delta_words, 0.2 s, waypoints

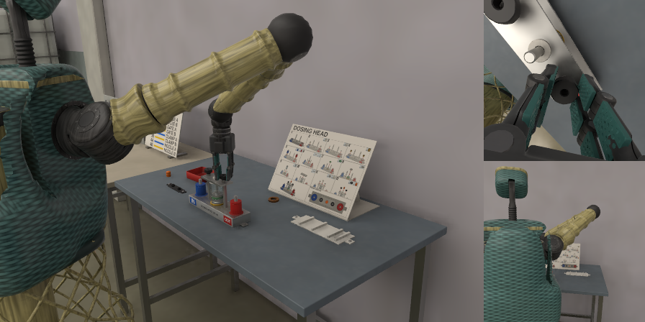R -84 502 1449, -1 100 -1, 97 0 -23, 28. Base. Camera 668, -1 30 95, 100 4 0

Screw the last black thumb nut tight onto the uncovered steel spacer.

R right 1 up 2 away 1 cw 26 tipright 1 close 5 B500500500
